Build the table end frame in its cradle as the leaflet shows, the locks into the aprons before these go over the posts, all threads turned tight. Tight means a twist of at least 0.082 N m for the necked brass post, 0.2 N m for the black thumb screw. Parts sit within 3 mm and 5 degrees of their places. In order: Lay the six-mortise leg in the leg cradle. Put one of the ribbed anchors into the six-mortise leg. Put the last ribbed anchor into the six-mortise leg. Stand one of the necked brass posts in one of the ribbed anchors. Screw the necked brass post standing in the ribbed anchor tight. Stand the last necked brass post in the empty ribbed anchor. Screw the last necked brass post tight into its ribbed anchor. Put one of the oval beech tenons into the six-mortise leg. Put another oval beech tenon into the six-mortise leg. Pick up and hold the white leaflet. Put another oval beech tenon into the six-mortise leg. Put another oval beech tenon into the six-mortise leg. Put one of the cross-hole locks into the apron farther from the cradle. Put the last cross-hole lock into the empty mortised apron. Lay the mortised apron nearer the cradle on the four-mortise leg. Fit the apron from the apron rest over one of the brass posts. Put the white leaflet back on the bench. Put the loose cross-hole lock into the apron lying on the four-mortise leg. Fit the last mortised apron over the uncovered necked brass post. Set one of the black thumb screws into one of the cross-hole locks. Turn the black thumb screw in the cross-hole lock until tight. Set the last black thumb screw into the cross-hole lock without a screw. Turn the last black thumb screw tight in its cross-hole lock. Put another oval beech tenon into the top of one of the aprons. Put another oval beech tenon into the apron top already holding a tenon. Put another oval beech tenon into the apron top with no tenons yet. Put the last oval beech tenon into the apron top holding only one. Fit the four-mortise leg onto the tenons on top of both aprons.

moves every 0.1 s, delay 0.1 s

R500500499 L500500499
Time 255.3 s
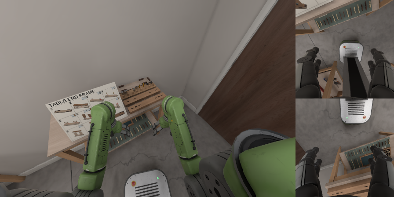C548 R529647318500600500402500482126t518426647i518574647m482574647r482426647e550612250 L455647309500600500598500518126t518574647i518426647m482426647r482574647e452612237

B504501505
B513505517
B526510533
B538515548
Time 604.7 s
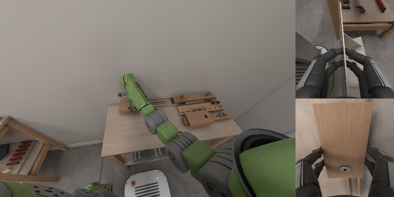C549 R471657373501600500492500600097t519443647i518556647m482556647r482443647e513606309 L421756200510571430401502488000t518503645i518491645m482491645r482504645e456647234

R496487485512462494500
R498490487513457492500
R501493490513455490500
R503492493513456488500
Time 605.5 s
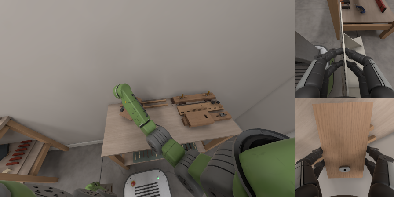C548 R471649368505592538406491532097t519443647i518556647m482556647r482443647e516617290 L421756200510571430401502488000t518503645i518491645m482491645r482504645e456647234

R506488502511459479500
R506488501511460477500
R506487501512462475500
R506488501512463473500
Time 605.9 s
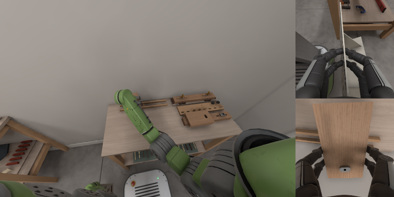C548 R473645370502583555405520474097t519443647i518556647m482556647r482443647e520621283 L421756200510571430401502488000t518503645i518491645m482491645r482504645e456647234

R506489500512464471500e512504484
R506490499512465470500e513504483
R506489498512467469500e513503483 Le498499500
R507490497512468467500
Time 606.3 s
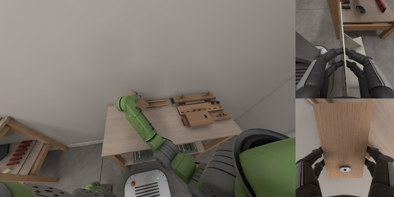C548 R474641371501572570445559440097t519443647i518556647m482556647r482443647e525624276 L421756200510571430401502488000t518503645i518491645m482491645r482504645e455647234

R507490497512469465500
R508490497512471464500
R508490497512473463500
R508491497512474462500
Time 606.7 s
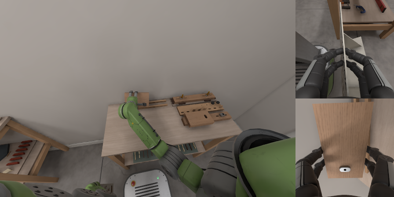C548 R477637371499558581509581442097t519443647i518556647m482556646r482443647e531625270 L421756200510571430401502488000t518503645i518491645m482491645r482504645e455647234

R507490497513474462500
R506490498513475461500
R506489498513477461500
R505489498513478461500
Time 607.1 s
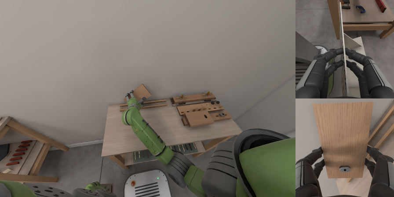C548 R479633370495544589569567471097t519443647i518556647m482556646r482443647e537627264 L421756200510571430401502488000t518503645i518491645m482491645r482504645e455647234

R505490498514479461500
R504490499514481462500
R503492499512486470500
R502493499509490479500
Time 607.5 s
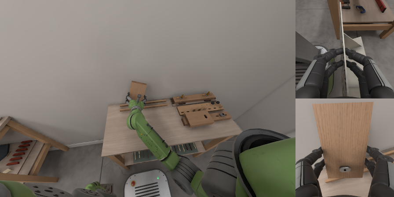C548 R480629370488531594598521506097t519443647i518556647m482556646r482443647e542627259 L421756200510571430401502488000t518503645i518491645m482491645r482504645e455647234

R501497498505495489500
hold
hold
R501498499
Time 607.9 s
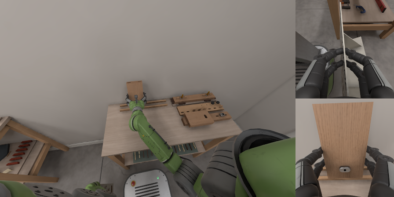C548 R480628370485526595599500516097t519443647i518556647m482556647r482443647e544627258 L421756200510571430401502488000t518503645i518491645m482491645r482504645e455647234

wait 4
R501498499
hold
hold
B500498500
B499494500
B498487500
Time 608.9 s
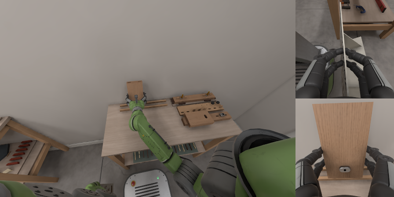C548 R481628370485526595599500515097t519443647i518556647m482556647r482443647e544627258 L421756200510571430401502488000t518503645i518491645m482491645r482504645e455647234

B496480499
B495472499
B494465499
B494459499
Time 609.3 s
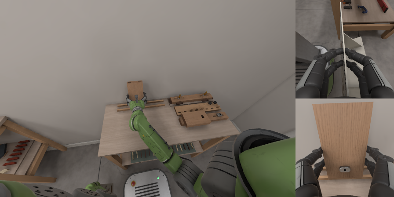C548 R481628370485526595599500515097t519443647i518556647m482556647r482443647e546627258 L422756200510571430401502488000t518503645i518491645m482491645r482504645e457647234

R502498499 B493453499
B492448499
B490443499
B489439498
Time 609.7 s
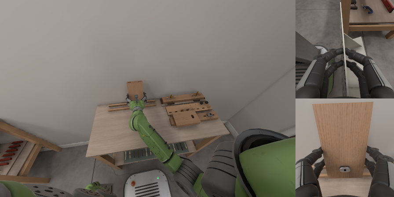C548 R481628370485526595599500515097t519443647i518556647m482556647r482443647e545626258 L421756200510571430401502488000t518503645i518491645m482491645r482504645e456647234

B489434498
B489431498
B488428499
B488427499
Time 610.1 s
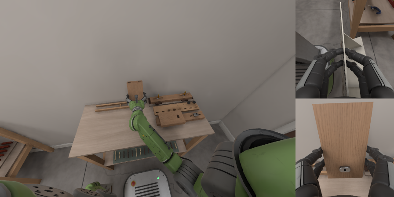C548 R481627370485526595599500515097t519443647i518556647m482556647r482443647e545627258 L421756200510571430401502488000t518503645i518491645m482491645r482504645e456647235

B488426498
B488425498
B488425498
B488426498
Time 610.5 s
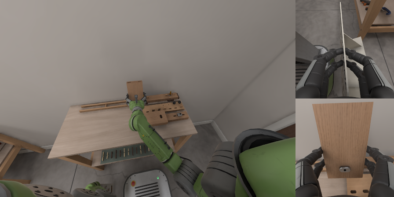C548 R480628370485526595599500515097t519443647i518556647m482556647r482443647e544626258 L421756200510571430401502488000t518503645i518491645m482491645r482504645e455647234

B488429498
B488431499
B489434499
B490437498
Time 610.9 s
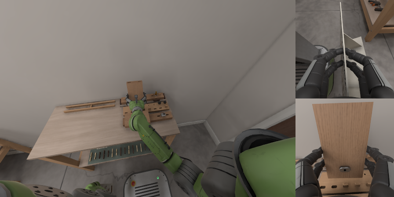C548 R480628370485526595599500515097t519443647i518556647m482556647r482443647e544626258 L420756200510571430401501488000t518503645i518491645m482491645r482504645e455647234

B490441498
B491446499
B492452499
B493458499
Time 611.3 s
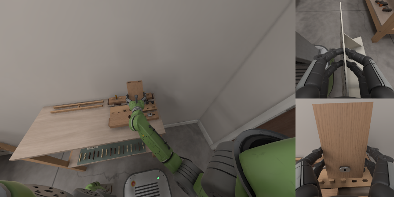C548 R480628370485526595599501515097t519443647i518556647m482556647r482443647e543626258 L420756200510571430401501488000t518503645i518491645m482491645r482504645e454647234

B494465499
B495471499
B497478499
B498485500
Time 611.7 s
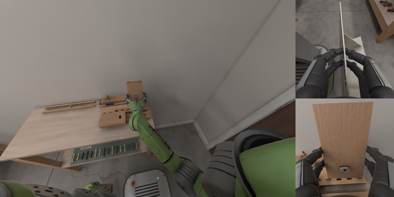C548 R480628370485526595599501515097t519443647i518556647m482556647r482443647e543627258 L420756200510571430401501488000t518503645i518491645m482491645r482504645e454647234

B499492500
hold
hold
hold
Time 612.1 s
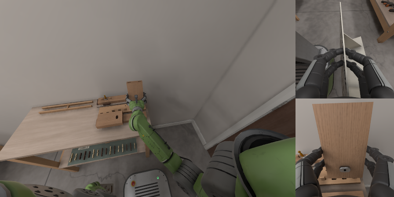C548 R480628370485526595599501515097t519443647i518556647m482556647r482443647e543626258 L420756200510571430401501488000t518503645i518491645m482491645r482504645e454647234

hold
hold
R501497501
R497493510501501503500
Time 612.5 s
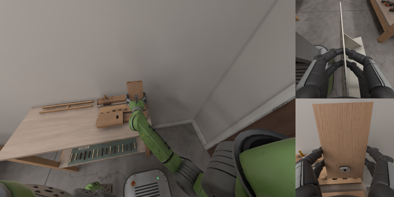C548 R481628370485526595599500515097t519443647i518556647m482556647r482443647e544626258 L421756200510571430401502488000t518503645i518491645m482491645r482504645e455647234

R492488523502503505500
R488490540503504506500
R485494553505504506500
R486498556511501503500
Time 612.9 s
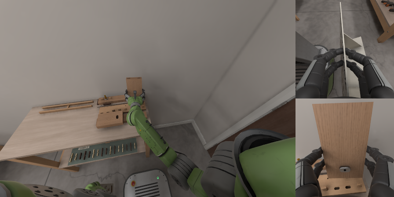C548 R477625380487523596599505512097t519443647i518556647m482556647r482443647e537626265 L421756200510571430401502488000t518503645i518491645m482491645r482504645e455647235

R489500550517497500500
R493506530516495497500
R495508511513494496500
R497506499508496497500
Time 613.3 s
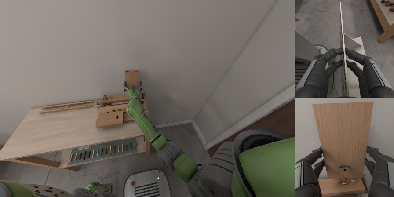C549 R472625400486505599599504514097t519443647i518556647m482556646r482443647e530628277 L421756200510571430401502488000t518503645i518491645m482491645r482504645e456647234

hold
hold
hold
hold
